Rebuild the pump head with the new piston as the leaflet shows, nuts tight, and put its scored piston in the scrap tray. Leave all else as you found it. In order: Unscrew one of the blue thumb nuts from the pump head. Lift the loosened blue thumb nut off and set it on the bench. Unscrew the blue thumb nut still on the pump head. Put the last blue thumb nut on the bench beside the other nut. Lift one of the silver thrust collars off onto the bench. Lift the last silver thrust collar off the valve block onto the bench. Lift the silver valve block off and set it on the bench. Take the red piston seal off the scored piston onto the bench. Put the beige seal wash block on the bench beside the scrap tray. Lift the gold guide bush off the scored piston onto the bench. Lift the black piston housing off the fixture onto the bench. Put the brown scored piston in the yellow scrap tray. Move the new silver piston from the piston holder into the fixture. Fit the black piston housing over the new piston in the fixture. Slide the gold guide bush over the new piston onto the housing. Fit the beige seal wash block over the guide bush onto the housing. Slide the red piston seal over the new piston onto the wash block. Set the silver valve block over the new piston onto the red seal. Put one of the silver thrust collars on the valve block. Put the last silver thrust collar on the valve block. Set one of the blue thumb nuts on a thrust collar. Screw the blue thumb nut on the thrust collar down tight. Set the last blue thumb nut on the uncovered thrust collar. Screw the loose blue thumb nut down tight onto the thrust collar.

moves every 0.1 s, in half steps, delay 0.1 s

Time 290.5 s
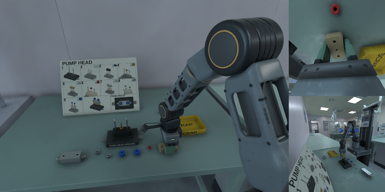C529 R523633375500600500489500599042e545516328

hold
R500482500
R498462500
R492438503
R481422506
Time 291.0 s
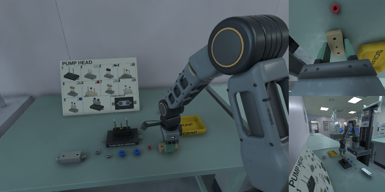C529 R523628375500600500489500599042e547513323

R460418513
R441424519500500500483
R425438523
R414450526
